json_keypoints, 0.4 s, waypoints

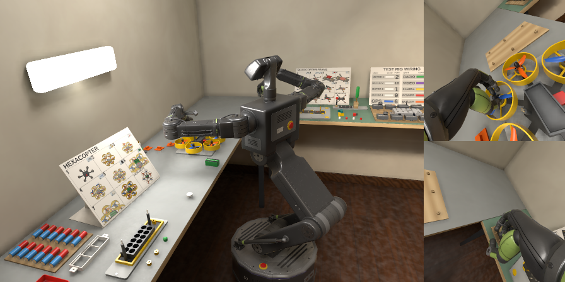R 399 -394 1009, 1 0 -100, 94 -34 1, 11, tips 17 29 106, 18 65 108, 6 44 74, -10 40 66, -21 39 59. L 554 127 885, 3 -6 -100, -53 85 -6, 15, tips 15 -31 124, 23 -62 125, 6 -62 125, -10 -40 66, -22 -39 60. Base. Camera -920 1186 1590, 71 -59 -39, -66 -74 -8
{"right": {"points": [398.3, -394.0, 1129.0, 385.1, -388.3, 1008.8, 413.9, -398.8, 1009.1], "thumb": [17.4, 28.9, 106.4], "index": [17.7, 65.1, 107.8], "middle": [5.8, 43.9, 73.8], "ring": [-9.7, 40.0, 66.0], "little": [-21.2, 38.7, 59.2]}, "left": {"points": [550.2, 133.4, 1004.7, 544.7, 141.7, 883.8, 563.4, 111.8, 886.1], "thumb": [14.6, -31.4, 123.9], "index": [23.5, -61.7, 125.1], "middle": [5.9, -61.8, 124.8], "ring": [-9.9, -39.9, 65.7], "little": [-21.5, -38.8, 59.5]}, "base": [0.0, 0.0, 0.000]}

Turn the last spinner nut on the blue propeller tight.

{"right": {"points": [398.0, -394.1, 1129.0, 384.9, -388.4, 1008.9, 413.5, -398.8, 1009.1], "thumb": [17.4, 28.7, 106.5], "index": [17.1, 64.6, 107.6], "middle": [5.7, 43.9, 73.2], "ring": [-9.7, 39.9, 65.7], "little": [-21.0, 38.7, 59.3]}, "left": {"points": [561.0, 129.8, 1005.6, 555.5, 138.2, 884.7, 574.3, 108.2, 887.0], "thumb": [14.7, -31.3, 123.9], "index": [23.5, -60.9, 125.2], "middle": [5.9, -62.0, 124.8], "ring": [-9.9, -39.8, 65.7], "little": [-21.3, -38.7, 59.5]}, "base": [0.0, -0.1, 0.000]}
